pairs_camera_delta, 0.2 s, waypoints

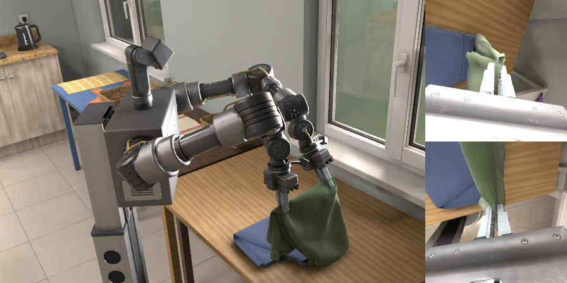R 222 207 1452, 14 94 33, 53 21 -82, 8. L 388 145 1550, 46 88 7, 44 -16 -89, 8. Base. Camera 1836, -8 -90 -43

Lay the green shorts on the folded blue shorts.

R: position x=-4 y=+12 z=+14 rotation rx=-0.5 ry=+0.1 rz=-0.1 grip=-2 | L: position x=-4 y=+12 z=+14 rotation rx=-0.5 ry=+0.1 rz=-0.1 grip=-4 | base forward=+0 left=+0 turn_left=+0.0
